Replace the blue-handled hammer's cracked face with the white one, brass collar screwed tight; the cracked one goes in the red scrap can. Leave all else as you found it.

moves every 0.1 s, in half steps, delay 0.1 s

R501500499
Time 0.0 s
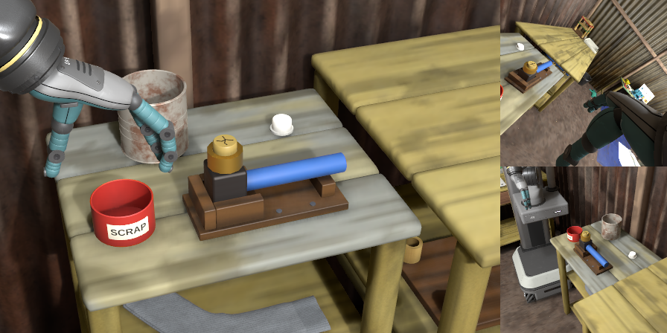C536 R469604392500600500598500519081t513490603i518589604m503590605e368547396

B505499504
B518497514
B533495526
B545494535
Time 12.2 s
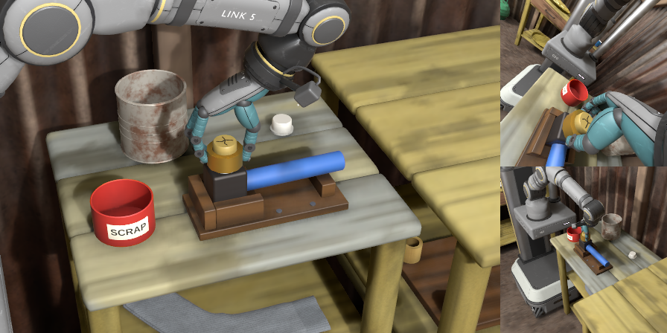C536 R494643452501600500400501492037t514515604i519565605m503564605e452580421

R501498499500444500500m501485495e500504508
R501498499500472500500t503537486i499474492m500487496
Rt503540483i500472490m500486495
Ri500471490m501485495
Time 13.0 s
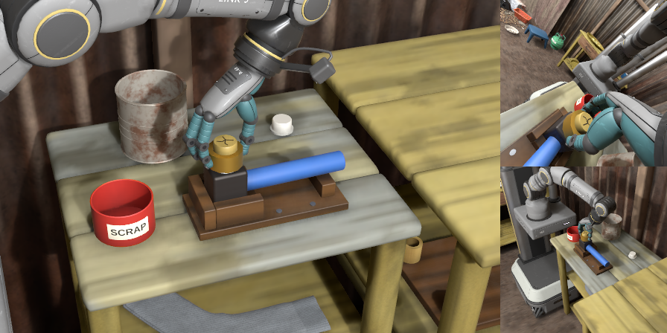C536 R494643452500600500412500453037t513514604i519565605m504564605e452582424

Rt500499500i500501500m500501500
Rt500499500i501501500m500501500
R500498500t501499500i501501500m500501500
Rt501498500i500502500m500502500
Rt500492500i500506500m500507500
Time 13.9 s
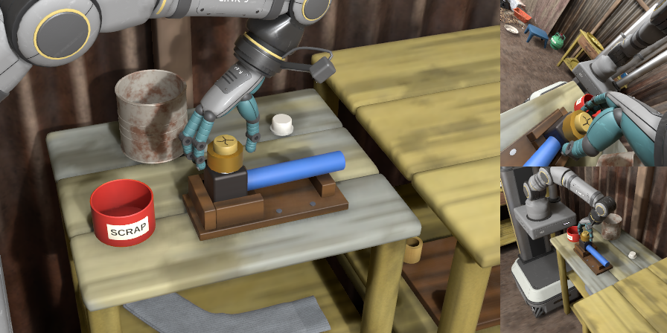C536 R494643452500600500411500453057t513504604i518574605m503574605e452582424

Rt500501500i500498500
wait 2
R501498499500504500500
R501498499500516500500
R501500499500536500500
R500500497500574500500
R499500499500608500500
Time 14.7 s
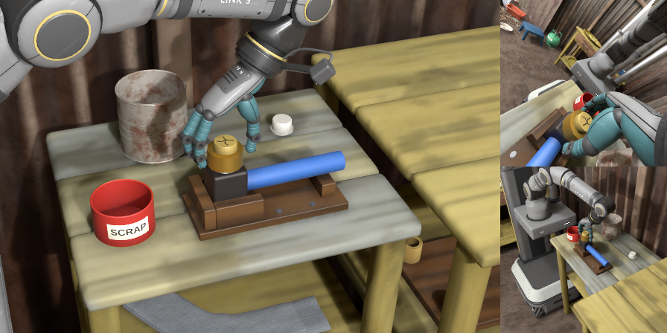C536 R494643452500600500408500460056t513505604i518574605m503573605e452582423

R499498499500630500500
R500498500501640501500
R500498500501644501500
R501498499501646501500
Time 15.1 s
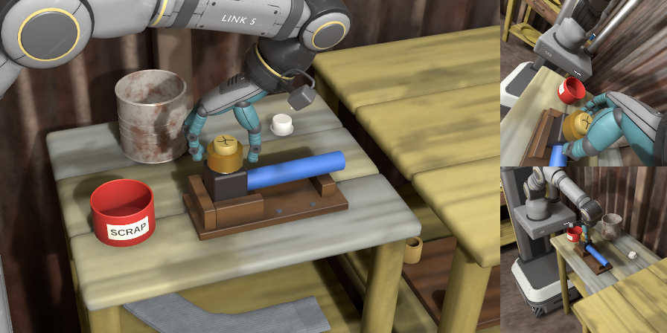C536 R494643452501600500402501521056t513505604i518574605m503573605e451578416

R501498499501646501500
R501498499501646501500
R501498499500646500500
R500498497500646500500
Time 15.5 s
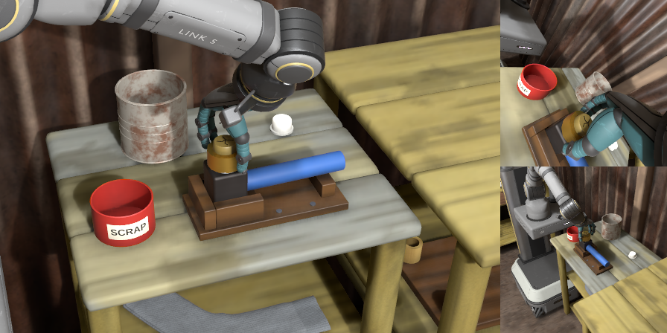C536 R494643452500600500447500585056t513505604i518574605m503573605e441567409

R500498497500646500500
R502500496501644499500
R502500496501636499500
R500500494500626500500
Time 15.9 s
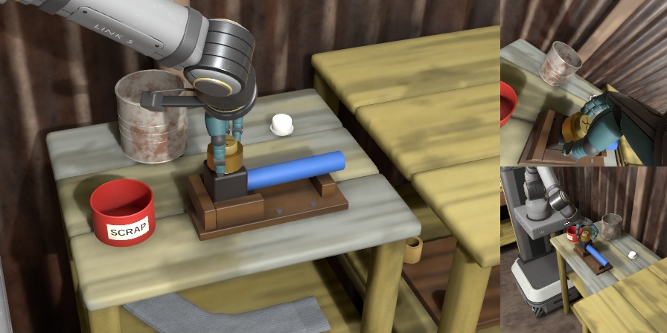C536 R494643452500600499523501597056t513505604i518574605m503573605e425558407

R500498497500608500500
R501498499501590499500
R501496501502576496500
R503496503503568497500
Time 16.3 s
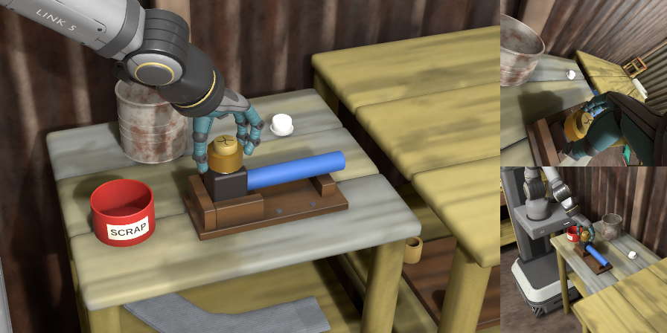C536 R493643451499600499576502565056t513505604i518574605m503573605e414555407

R501498504501566499500
R503498503501570499500
R503498500501576499500
R507496499500580497500
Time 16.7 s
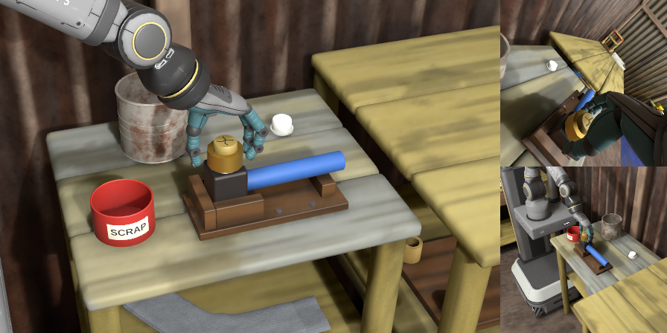C536 R493643452498600499594502534056t513505604i518574605m503573605e412555407

R507496499499592496500
R507496499499612496500
R504496499499630496500
R503496500500640497500
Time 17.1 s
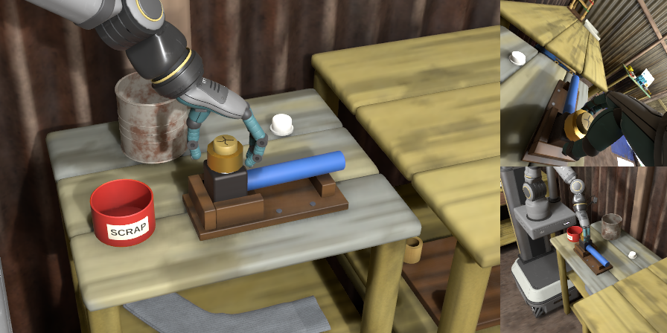C536 R493643452498600500599502486056t513505604i518574605m503573605e414556411

R501498499500644497500
R499500499499646499500
R499500499497646500500
R499500499497646500500
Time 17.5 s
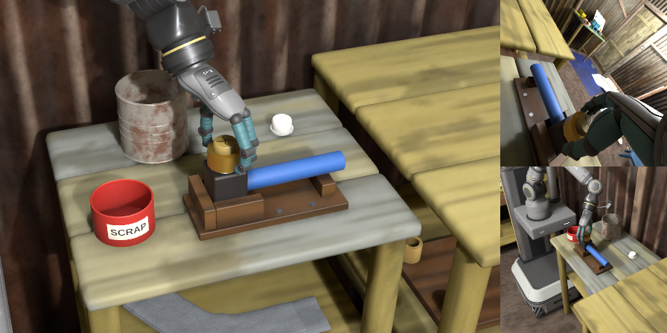C536 R494642452500600501569501427056t513505604i518574605m503573605e425561421

R499500499499646501500
R499500499499646501500
R500500500499644501500
R500500500499644501500
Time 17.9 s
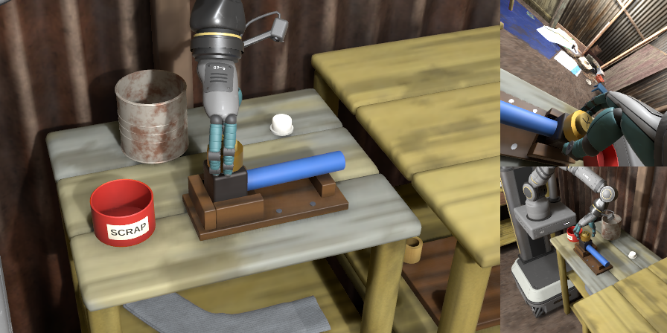C536 R494643452500600501485501401056t513505604i518574605m503573605e437572431

R500500500499632501500
R500500497499612501500e525542520
R501498499500580500500e503530533
R501496501501546499500
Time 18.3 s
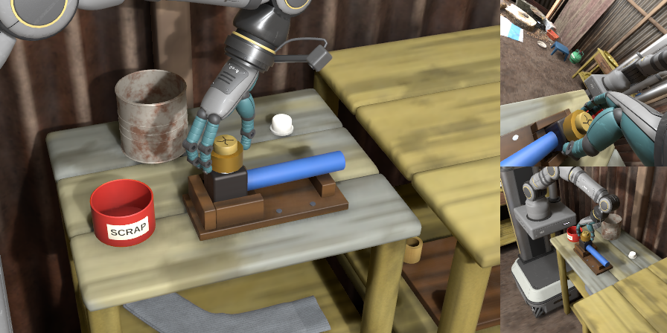C536 R494643451500600500423500437056t513505604i518574605m503573605e445581433

hold
hold
R500498500500502500500
hold
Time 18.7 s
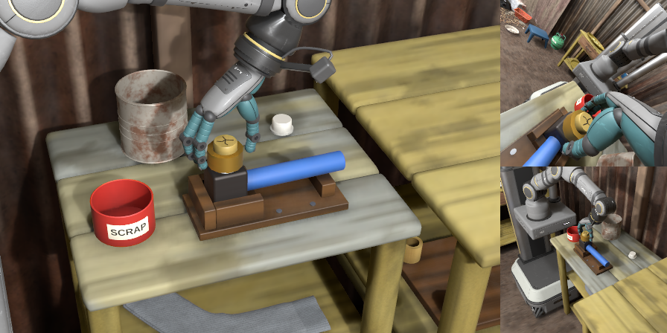C536 R494643452500600500412500453056t513505604i518574605m503573605e445583437

hold
Rt500506500i500495500m500494500
R500500497t500511500i500489500m500489500
Rt500512500i500488500m500488500
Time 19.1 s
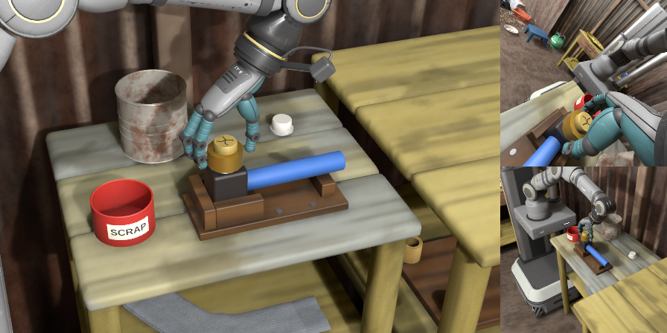C536 R494643452500600500411500454056t513505604i518573605m503573605e445583437

Rt500511500i500488500m500488500
Rt500506499i500495499m500498499
Rt502524494i499485496m501494497
Rt504539485i499475492m501488495
R501498499500496500500t505543482i499471491m501486495
R501498499500480500500t505543481i499469490m501483495
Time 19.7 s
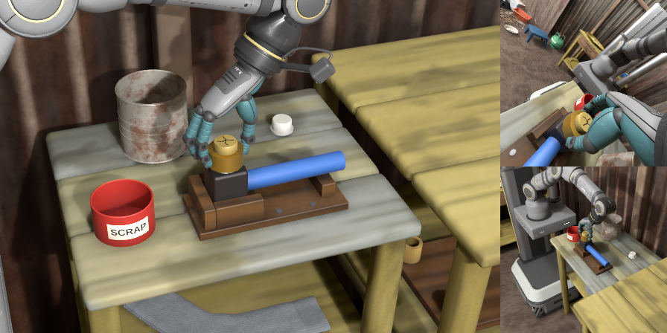C536 R494643452500600500411500453038t513514604i517565605m503564605e445583437

R501498499500458500500i500469489
R500498500500424500500
R500498497500394500500
R502500496500372500500
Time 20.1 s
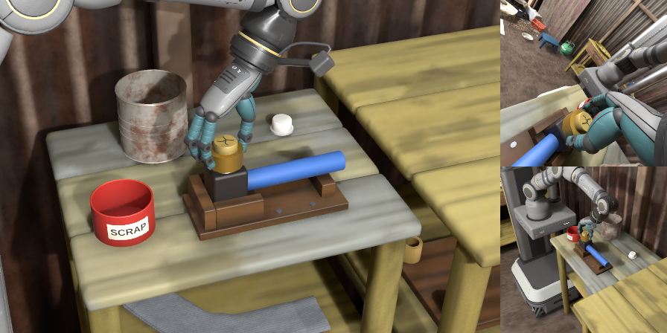C536 R493643452500600500422500438036t512515604i522565605m504564605e443582438

R503498497500360500500
R503498500499356501500t511543481m499482494
R503498500499354501500
R503498500500354500500t513543480
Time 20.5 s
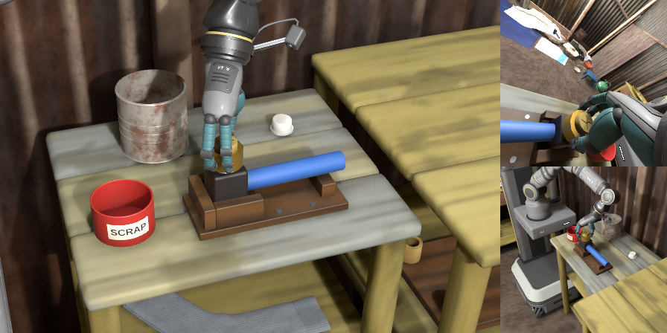C536 R493643451500600500481500402035t507515604i525562605m505564605e432573438

R501498501500354500500
R501498501500354500500t514544480i492471489
R501498501500354500500
R501500501501354499500t514544479
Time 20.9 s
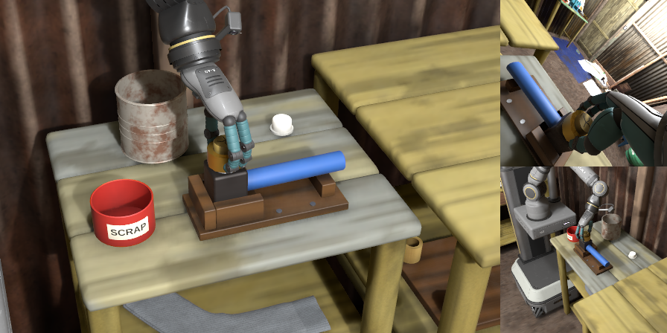C536 R494643451499600500557500418036t509514604i523563605m504563605e421562428

R500500503501358499500
R500500503501370499500t509545479i498470489m501486494
R498500504501386499500
R500500506503398500500t503544480m501487495
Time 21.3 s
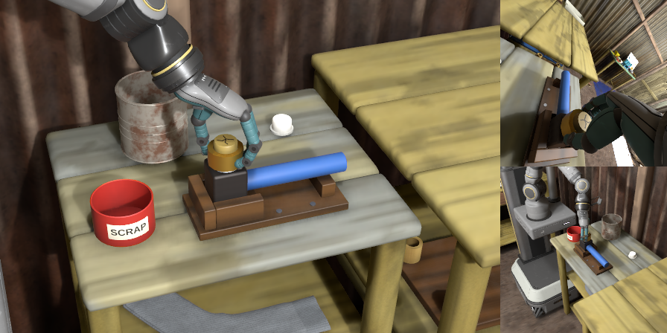C536 R494643451499600499598501481036t519514605i519564605m503561605e413556413

R498500507503412500500
R500500506501424499500t504543480i495467488m500485495
R500500503501432499500
R499500501501436499500
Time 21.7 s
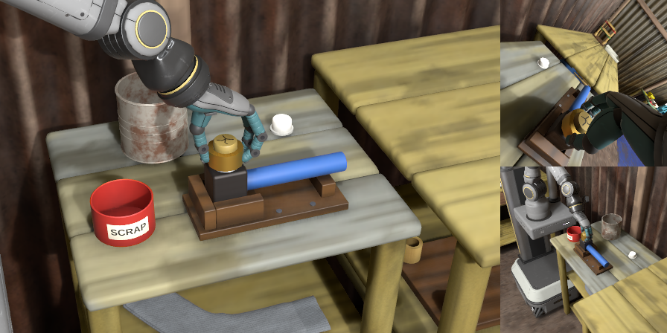C536 R494643451499600500595501532036t515515604i520565605m503563605e411555408

R500500500501434499500i502468489
R500500503503424500500t501542481i504469490
R501498504503412500500
R500498506504398502500t497542481i502468489
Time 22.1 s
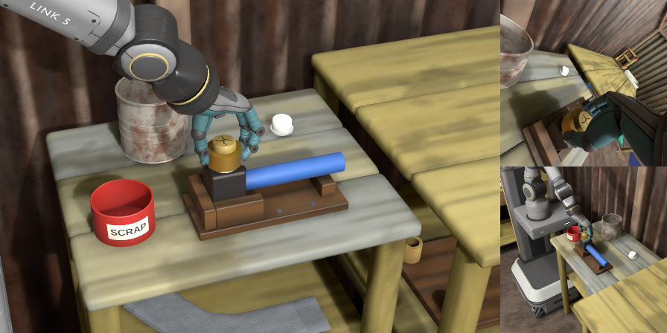C536 R494643451500600498577501564035t521516604i515566605m501561605e413555408

R498498507504382502500
R498498504504368502500
R500498503504360502500i492468488m501483494
R500498500503356503500
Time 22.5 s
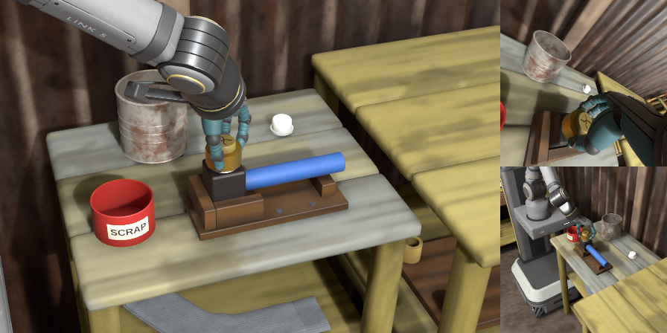C536 R494643451500600498527502596035t510515604i525563605m504563605e422558411

R500498500503356503500t511543480e600560538
R500498497501356501500
R500498497501356501500
R499498496501356501500t511544480m499484495
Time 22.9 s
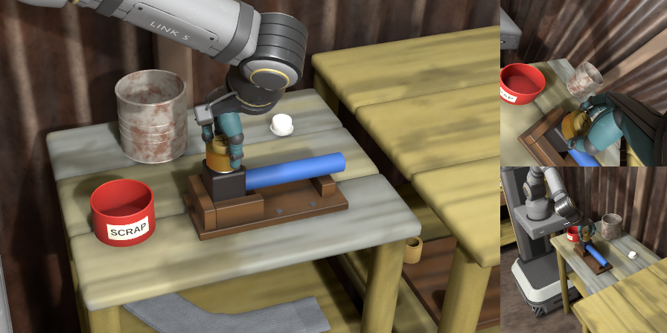C536 R494642452500600500451501587036t511514604i524563605m505563605e438566416

R499500496501356501500
R500500497501358501500
R500500497499358501500
R502498496499368501500e516538534
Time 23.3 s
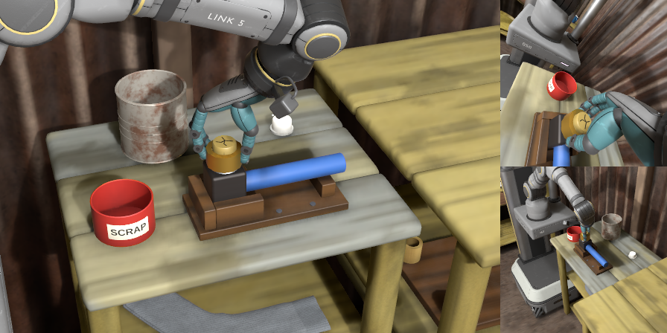C536 R493642452500600500404500526036t514514604i523564605m505562605e448577422

R502500496499388501500e514524512
R504500496500416500500e514514489
R504498496500450500500t509544479i494468487
hold
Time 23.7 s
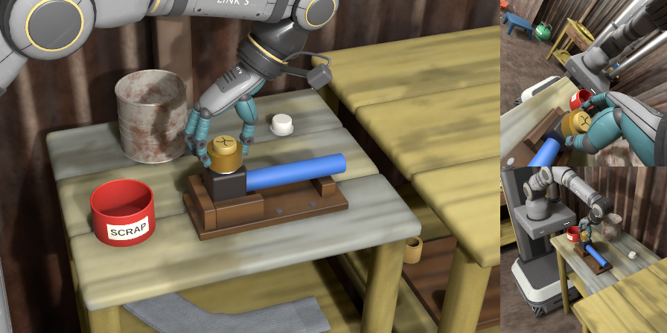C536 R493642452499600500407499463036t514514604i523564605m504562605e451582425

hold
Rt505544480i500469489
hold
Rt500543481
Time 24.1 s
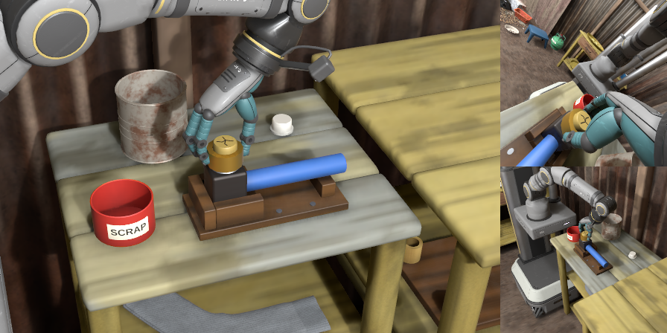C536 R493642452499600500412499453035t521515604i515565605m502561605e451582424

Rt500526493i501482496m501492498
Rt500502500i500498500m500499500
Rt500499500i500501500m500501500
Rt501499500m501501500
Rt501499500i499501500m501502500
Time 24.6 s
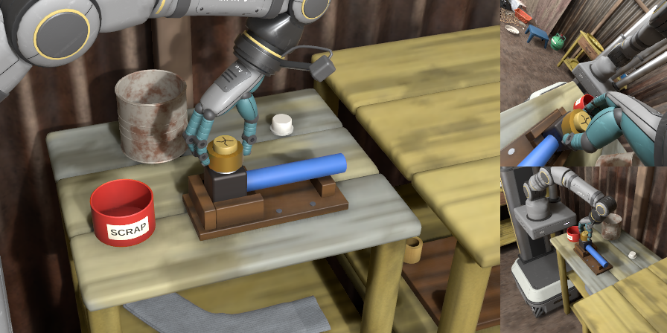C536 R493642452499600500412499453040t519513604i516568605m501563606e452582424

Rt501498500i499501500m501502500
Rt498492499i500507499m501507499
Rt496490499i502512499m502512499
Rt494494500i502509500m502511499
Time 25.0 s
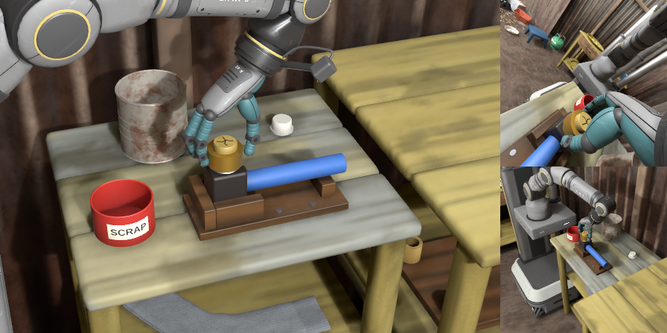C536 R494642451500600500412500453049t519508604i515572605m502568605e452582424

Ri502503500m501504500
Rt497501500i501497500m500499500
Rt498501500i501495500
hold
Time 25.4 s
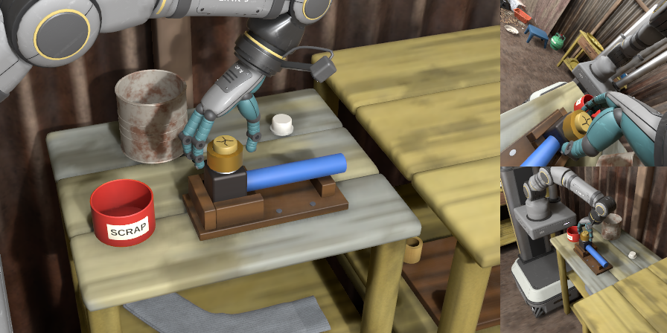C536 R494642452500600500412500453059t514504604i517577605m504575605e452582424

hold
R500500500500506500500
R500500500500518500500
R501500499500544500500
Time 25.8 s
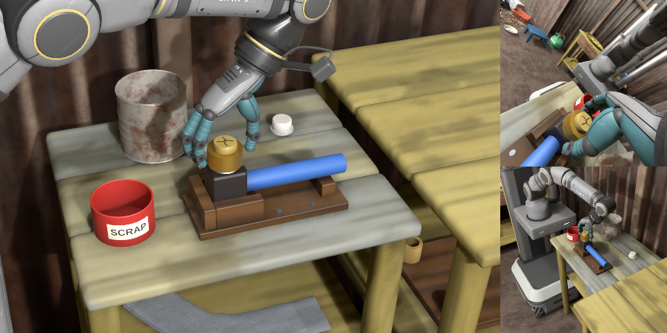C536 R494642452500600500411500454057t513505604i518574605m503574605e452582424

R501498499500582500500
R500498497500614500500
R500498497500632500500
R501498499500642500500
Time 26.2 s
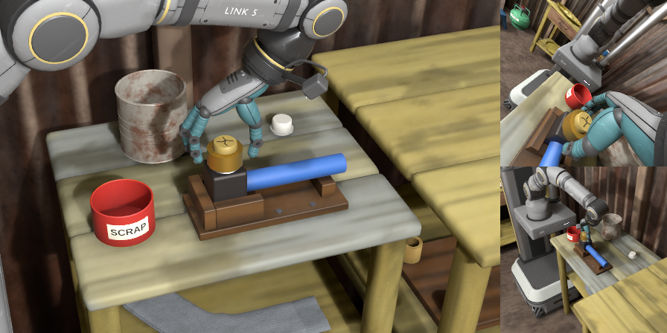C536 R494642452500600500400500497057t513505604i518574605m503574605e452581421

R500498500501644501500
R501498499501646501500
R501498499501646501500
R501498499500646500500
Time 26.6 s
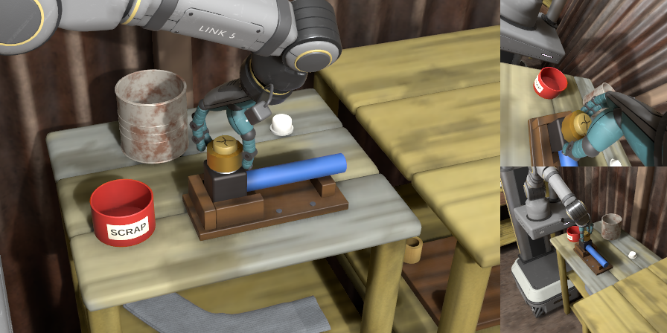C536 R494642452500600500427500568057t513505604i518574605m503574605e447572412

R500498497500646500500
R500498497500646500500
R500498497500646500500
R500500497500642500500
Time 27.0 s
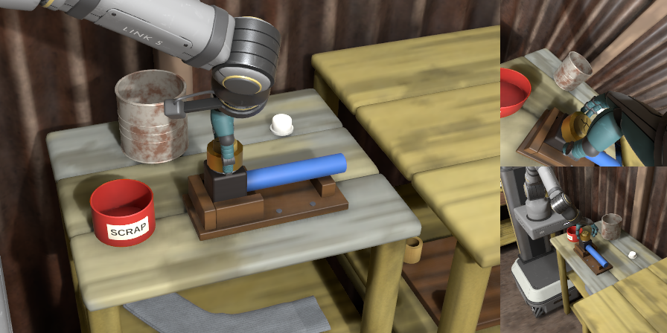C536 R494642452500600499497501600057t513505604i518574605m503574605e432562407

R502500496501634499500
R500500497501624499500
R500498497501606499500
R501498499501588499500
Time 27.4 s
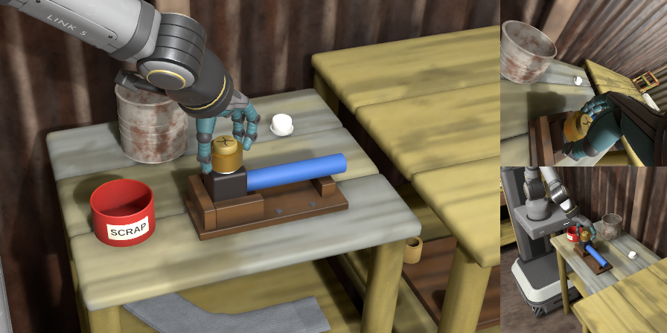C536 R493643451499600499564502576057t513505604i518574605m503574605e417556407

R503498500501574499500
R503498503501568499500
R503498503501568499500
R503496503500572497500
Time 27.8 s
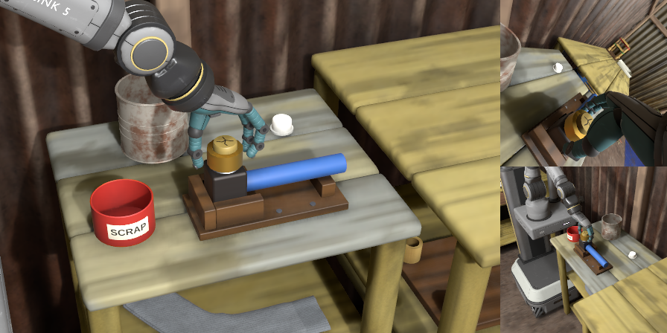C536 R493643451498600499588502548057t513505604i518574605m503574605e412555407

R504496502500578497500
R506496500499582496500
R507496499499598496500
R507496499499618496500
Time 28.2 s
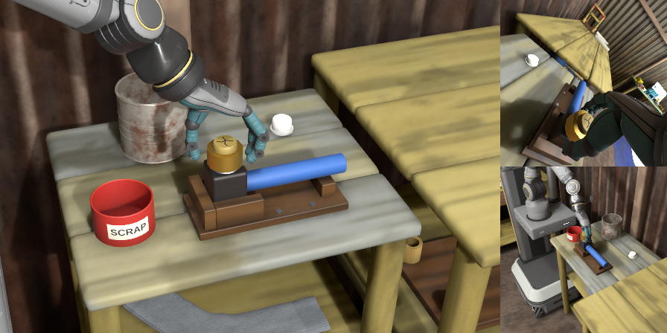C536 R493643452498600500599502510057t513505604i518574605m503574605e412555409

R506496500500634497500
R503498500500642497500
R501500499500646497500
R499500499497646497500
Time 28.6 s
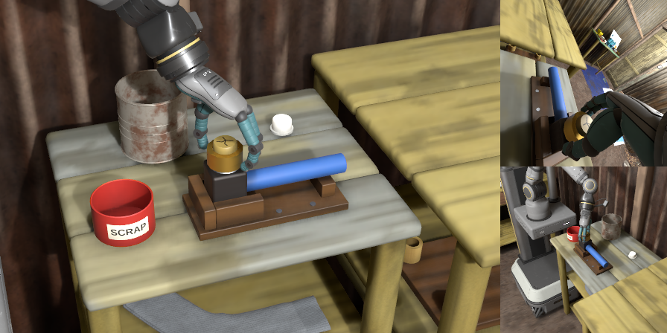C536 R494642452499600501578501438057t513505604i518574605m503574605e420558416

R499500499497646500500
R497500500497646500500
R499500499499644501500
R499500499499644501500
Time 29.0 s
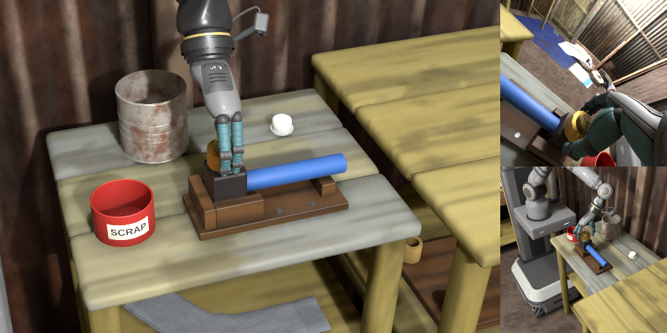C536 R494642452500600501510501400057t513505604i518574605m503574605e432567427

R499498499499644501500
R499498499499644501500
R500500497499626501500e545548510
R500500497499604501500e518538527
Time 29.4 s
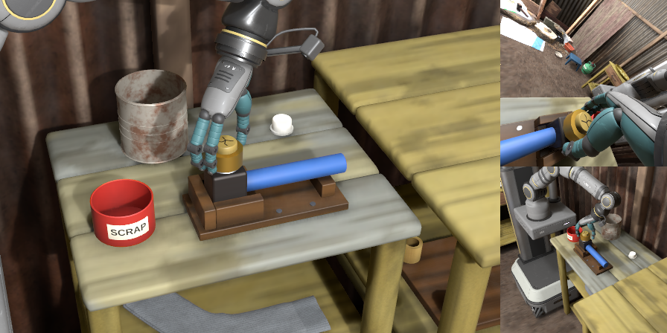C536 R494642452500600500444500417057t513505604i518574605m503574605e443578432

R500498500500568500500e501524533
R501496501500538500500
hold
hold
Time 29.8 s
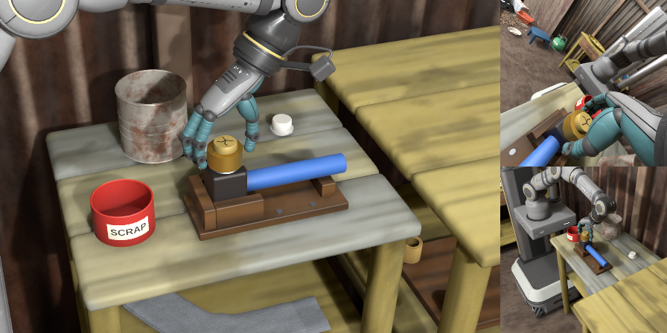C536 R494642451500600499412500452057t513505604i518574605m503574605e445582436

hold
R500500500
Rt500503500i500497500m500498500
Rt500508500i500492500m500493500
R500500497501502499500t500513500i500487500m500488500
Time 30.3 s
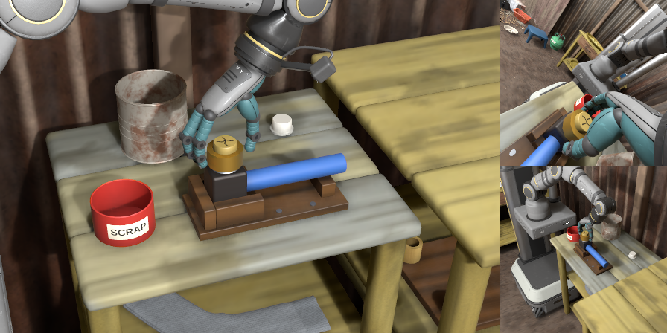C536 R494642452500600500412500453054t513506604i518572605m503573605e445583437

Rt500512500i500487500m500488500
Rt500511500i500501500m500488500
Rt501511498i500493499m500498499
Rt502528492i499481496m500493497
Rt504538486i499473493m501489496
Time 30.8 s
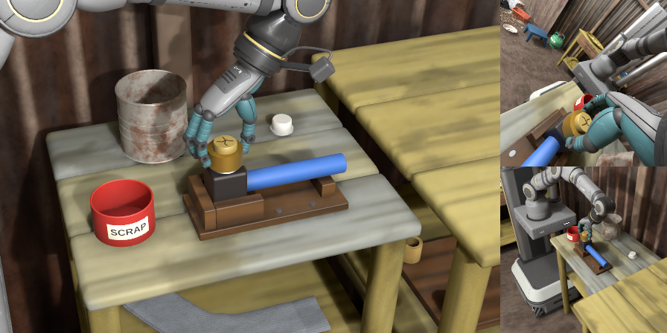C536 R494642451500600500411500454039t513514605i518566605m503565606e445582436

R501498499500498500500m501488496
R501498499500484500500t504539484i499471491m501485495
R501498499500466500500
R501498499500432500500t504540483
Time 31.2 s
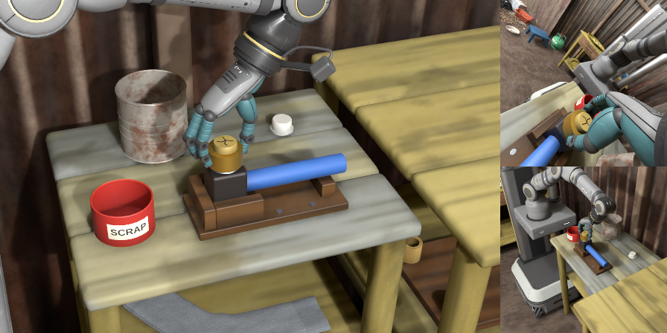C536 R494642452500600500413500451037t513515604i517566605m503564605e445583436

R500498500500398500500i501470490
R501498499500374500500t505541482i501469490m501484495
R501498499500362500500t505542481
R501498499500356500500i498468489
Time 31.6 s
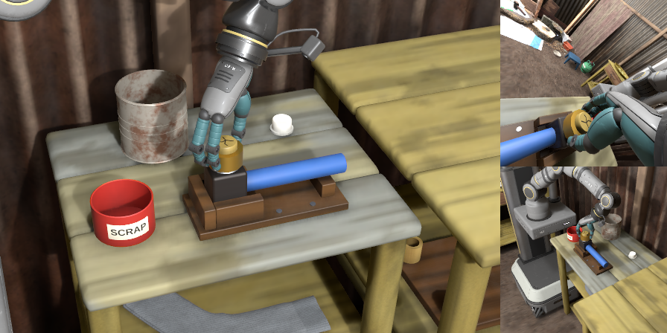C536 R494642452500600500442501419037t512515604i519566605m503564605e439579438

R501498499499354501500
R501498499499354501500
R501498499499354499500t508543480i498469489
R500498500500354500500
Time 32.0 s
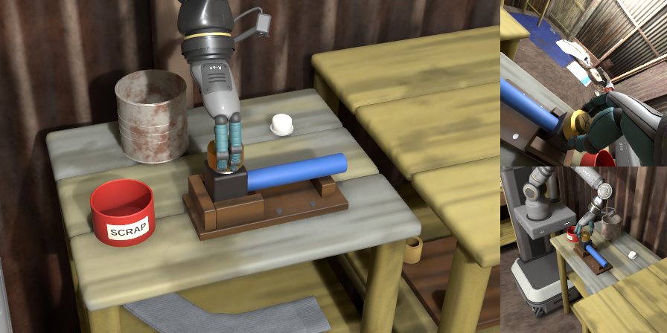C536 R494642451500600501516501401037t510515604i519565605m503564605e427568434

R500496500500354500500
R500496500500356500500
R500496500500356500500
R499496501500368497500
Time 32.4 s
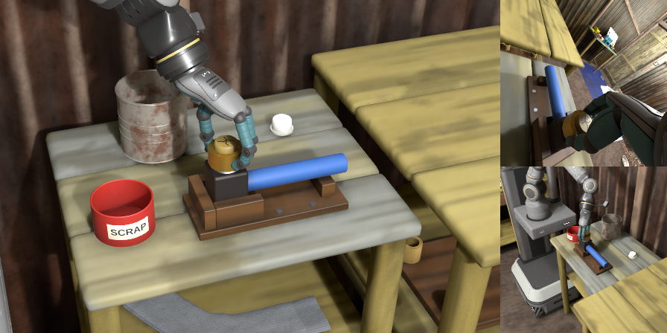C536 R494642451499600500587501451037t514515605i515565605m502563605e417558420

R499496501501382499500
R497496503501396499500
R499496501501410499500
R503496500500420497500t502543480
